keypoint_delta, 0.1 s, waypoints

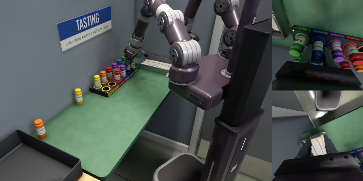R 296 556 1277, 0 100 0, -67 0 -74, 44. L -47 631 1286, -30 94 16, -47 0 -88, 36. Base. Camera 706, 1 54 84, 100 -2 0

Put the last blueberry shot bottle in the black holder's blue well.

R499500499501500501501500501 L501510501501500502495500494 B500500500
